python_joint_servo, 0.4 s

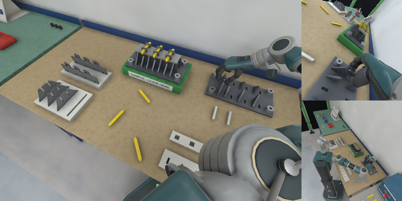R joints 101 120 -108 90 123 -62 -71, 277 -576 57, 7 2 -100, 87 48 7, 17, tips 15 31 125, 24 62 125, 6 63 126, -10 41 63, -21 40 56. Torso joints 682. Base. Head -35 56. Camera 108 -47 542, 46 -32 -83, -57 -82 0
arm.servo_j([1.760, 2.088, -1.889, 1.568, 2.142, -1.076, -1.234])
arm.gripper.move(0.017)
arm.move_thumb(0.015, 0.031, 0.125)
arm.move_index(0.024, 0.062, 0.125)
arm.move_middle(0.006, 0.063, 0.126)
arm.move_ring(-0.010, 0.041, 0.063)
arm.move_little(-0.021, 0.040, 0.056)
torso.move(0.682)
base.move(0.000, 0.000, 0.000)
head.move(-0.610, 0.977)

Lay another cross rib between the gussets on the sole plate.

arm.servo_j([1.725, 2.098, -1.776, 1.605, 2.125, -1.133, -1.163])
arm.move_ring(-0.010, 0.040, 0.065)
arm.move_little(-0.021, 0.040, 0.059)
